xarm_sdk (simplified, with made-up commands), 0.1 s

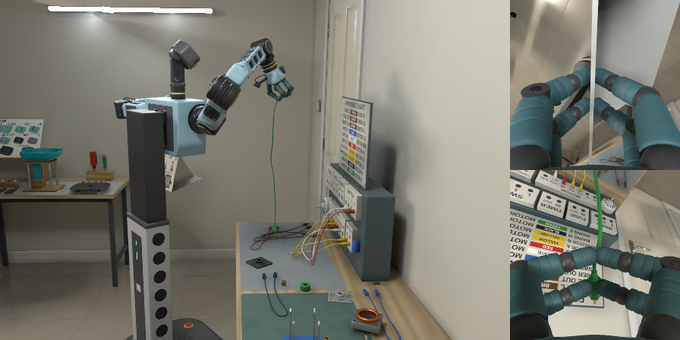R 324 -377 612, 47 -7 -88, 15 99 0, 0, tips 19 -5 109, 19 7 109, -19 9 109, -19 -10 109. L 246 518 361, -25 0 -97, 97 0 -25, 0, tips 19 4 129, 19 -9 129, -19 -9 130, -19 3 129. Base. Camera -855 -1774 713, 58 79 -21, 80 -59 1
right.set_servo_cartesian([323.6, -377.0, 612.0, -179.8, 28.6, 171.7])
right.set_gripper_position(0)
right.move_thumb(18.6, -4.7, 109.5)
right.move_index(18.6, 7.0, 109.3)
right.move_middle(-18.6, 8.9, 108.7)
right.move_ring(-18.6, -10.2, 108.6)
left.set_servo_cartesian([246.0, 517.9, 360.5, -165.4, 0.2, 89.8])
left.set_gripper_position(0)
left.move_thumb(18.6, 4.0, 129.0)
left.move_index(18.6, -8.5, 129.0)
left.move_middle(-18.6, -9.4, 129.6)
left.move_ring(-18.6, 2.7, 129.4)
base.move(0.0, 0.0, 0.0)

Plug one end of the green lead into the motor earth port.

right.set_servo_cartesian([319.1, -383.3, 612.4, -179.8, 28.6, 171.7])
right.move_thumb(18.6, 2.0, 104.1)
right.move_index(18.6, -2.8, 102.2)
right.move_middle(-18.6, 0.7, 102.8)
right.move_ring(-18.6, -1.9, 102.9)
left.set_servo_cartesian([247.0, 519.1, 360.6, -165.4, 0.1, 89.8])
left.move_thumb(19.0, -14.0, 118.0)
left.move_index(19.6, 23.5, 105.0)
left.move_middle(-17.6, 28.6, 96.7)
left.move_ring(-18.6, -31.3, 101.5)
base.move(0.1, 0.2, 0.0)
